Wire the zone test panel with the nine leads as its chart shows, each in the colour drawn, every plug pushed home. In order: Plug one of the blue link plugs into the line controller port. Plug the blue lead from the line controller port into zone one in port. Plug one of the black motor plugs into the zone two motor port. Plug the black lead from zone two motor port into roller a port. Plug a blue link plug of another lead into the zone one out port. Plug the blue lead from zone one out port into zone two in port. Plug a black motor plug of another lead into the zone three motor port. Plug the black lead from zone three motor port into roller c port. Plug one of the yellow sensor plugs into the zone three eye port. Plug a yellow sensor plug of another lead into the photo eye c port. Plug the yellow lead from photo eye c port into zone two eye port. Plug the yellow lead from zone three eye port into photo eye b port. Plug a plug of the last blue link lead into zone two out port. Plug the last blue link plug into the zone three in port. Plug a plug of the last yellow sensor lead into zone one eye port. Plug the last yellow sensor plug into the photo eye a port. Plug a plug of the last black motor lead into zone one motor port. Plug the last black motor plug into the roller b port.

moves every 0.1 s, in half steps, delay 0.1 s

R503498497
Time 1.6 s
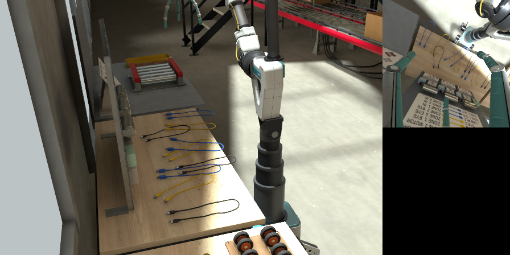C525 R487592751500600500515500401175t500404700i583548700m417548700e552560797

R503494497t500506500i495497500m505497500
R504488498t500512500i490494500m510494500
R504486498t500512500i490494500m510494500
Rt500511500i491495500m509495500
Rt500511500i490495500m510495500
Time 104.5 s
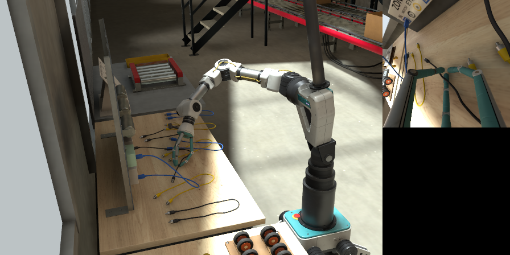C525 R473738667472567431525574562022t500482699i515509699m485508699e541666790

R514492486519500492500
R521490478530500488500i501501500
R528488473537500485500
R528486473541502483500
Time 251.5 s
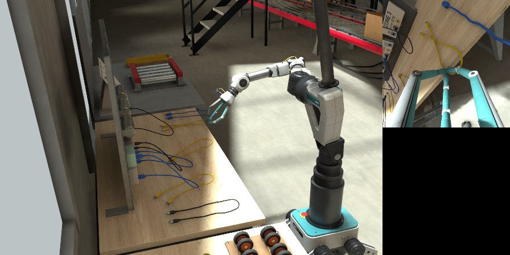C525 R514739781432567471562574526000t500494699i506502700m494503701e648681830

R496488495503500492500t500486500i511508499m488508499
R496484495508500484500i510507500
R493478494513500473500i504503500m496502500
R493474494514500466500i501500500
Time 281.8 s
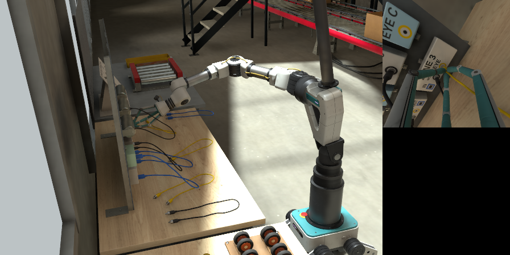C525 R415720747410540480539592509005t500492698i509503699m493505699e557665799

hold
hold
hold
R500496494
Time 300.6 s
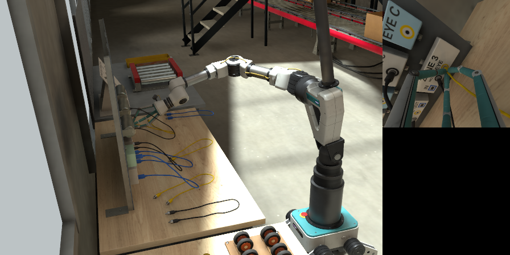C525 R413719746411541481540591509004t500495697i509506699m493506699e556664797

hold
hold
hold
hold
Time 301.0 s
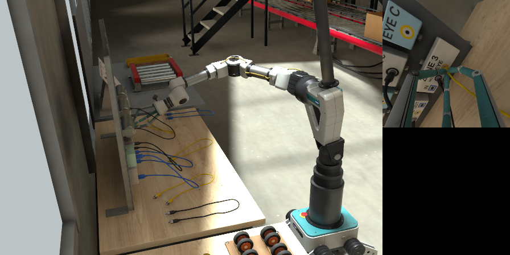C525 R413719746411541481540591509004t500495697i509506699m493506699e556664797

hold
hold
hold
hold
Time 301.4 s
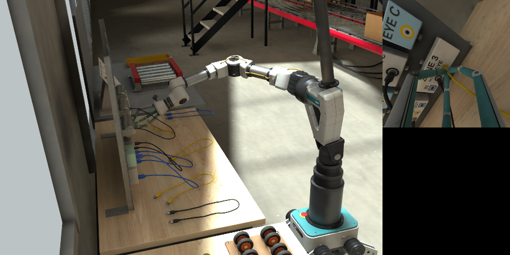C525 R413719746411541481540591509004t500495697i509506699m493506699e556664797

hold
hold
hold
hold
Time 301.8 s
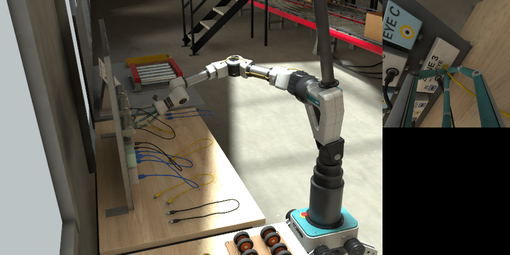C525 R413719746411541481540591509004t500495697i509506699m493506699e556664797

hold
hold
hold
hold
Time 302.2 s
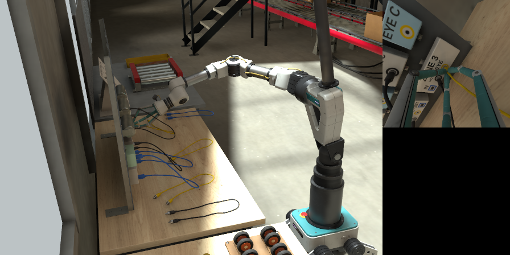C525 R413719746411541481540591509004t500495697i509506699m493506699e556664797

hold
hold
hold
hold
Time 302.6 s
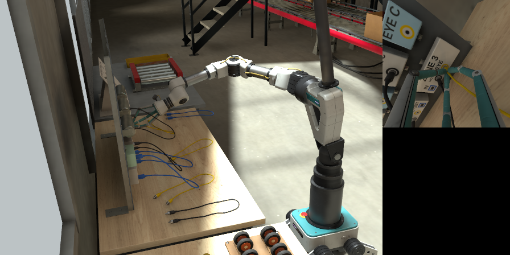C525 R413719746411541481540591509004t500495697i509506699m493506699e556664797

hold
hold
hold
hold
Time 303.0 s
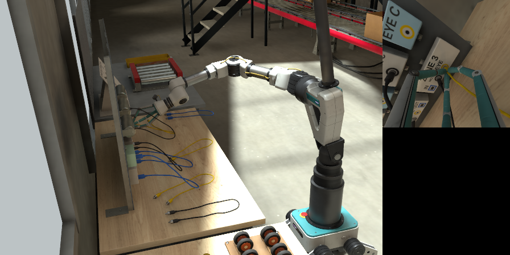C525 R413719746411541481540591509004t500495697i509506699m493506699e556664797

hold
hold
hold
hold
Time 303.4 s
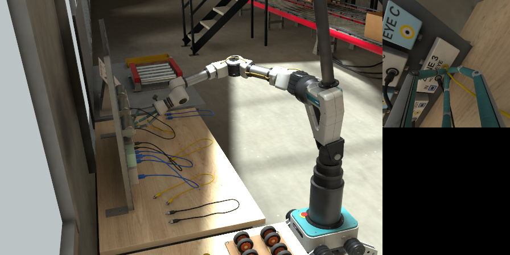C525 R413719746411541481540591509004t500495697i509506699m493506699e556664797

hold
hold
hold
hold
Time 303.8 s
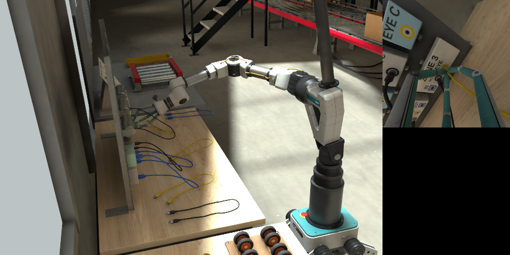C525 R413719746411541481540591509004t500495697i509506699m493506699e556664797

hold
hold
hold
hold
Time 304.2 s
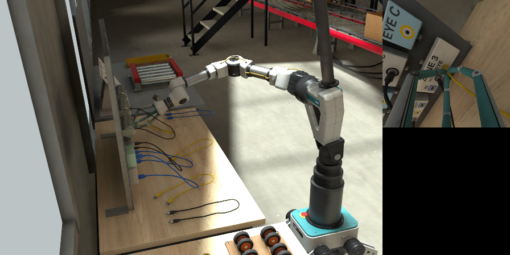C525 R413719746411541481540591509004t500495697i509506699m493506699e556664797

hold
hold
hold
hold
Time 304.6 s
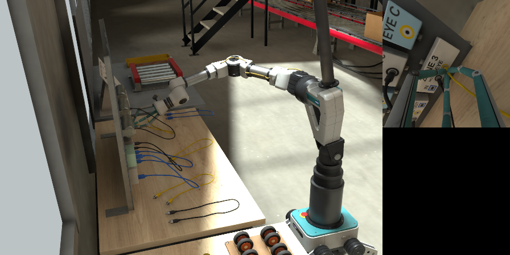C525 R413719746411541481540591509004t500495697i509506699m493506699e556664797

hold
hold
hold
hold
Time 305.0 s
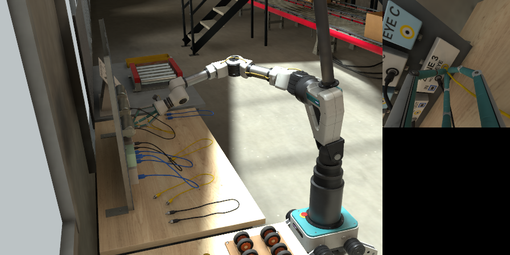C525 R413719746411541481540591509004t500495697i509506699m493506699e556664797

hold
hold
hold
hold
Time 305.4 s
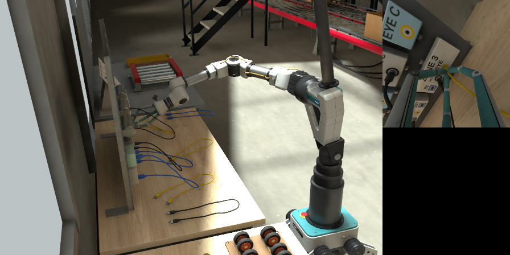C525 R413719746411541481540591509004t500495697i509506699m493506699e556664797

hold
hold
hold
hold
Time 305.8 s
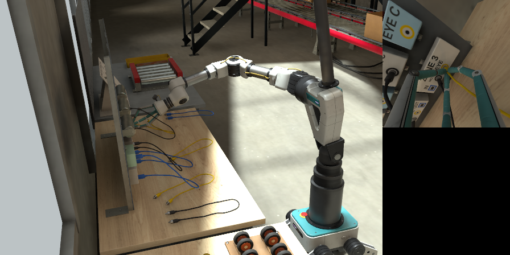C525 R413719746411541481540591509004t500495697i509506699m493506699e556664797

hold
hold
hold
hold
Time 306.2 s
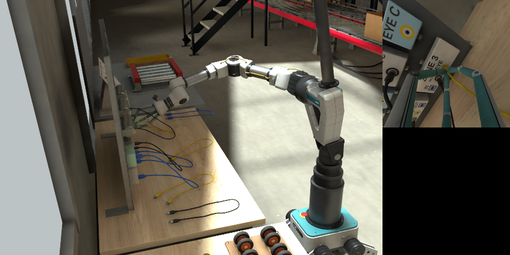C525 R413719746411541481540591509004t500495697i509506699m493506699e556664797

hold
hold
hold
hold
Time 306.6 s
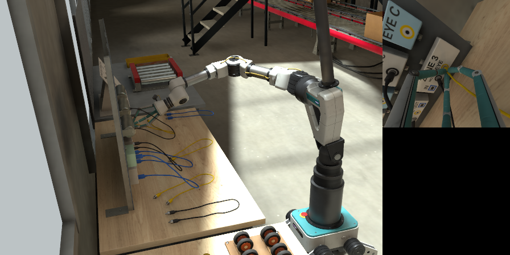C525 R413719746411541481540591509004t500495697i509506699m493506699e556664797

hold
hold
hold
hold
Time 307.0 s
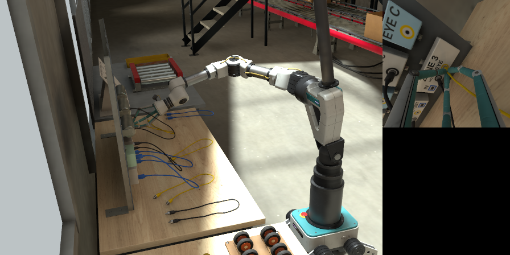C525 R413719746411541481540591509004t500495697i509506699m493506699e556664797

hold
hold
hold
hold
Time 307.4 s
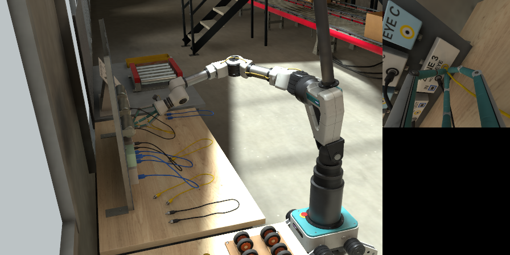C525 R413719746411541481540591509004t500495697i509506699m493506699e556664797

hold
hold
hold
hold
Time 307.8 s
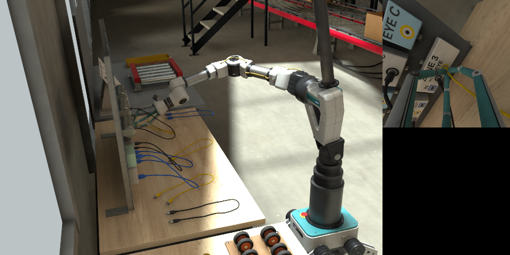C525 R413719746411541481540591509004t500495697i509506699m493506699e556664797

hold
hold
hold
hold
